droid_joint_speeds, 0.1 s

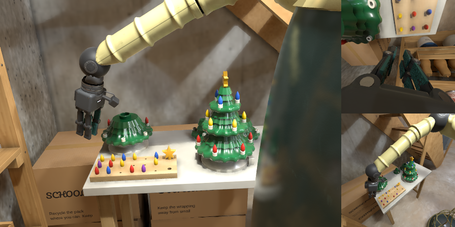R joints 114 3 51 78 -63 -45 20, 871 180 133, 24 20 -95, -67 74 -1, 20. Torso joints 621. Base. Camera -21 276 504, 85 -37 -36, -42 -91 -6

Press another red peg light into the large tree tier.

[0.05, 0.02, -0.09, 0.53, -0.25, 0.32, 0.13, 0.82, 0.001, 0.000, 0.000, 0.00]
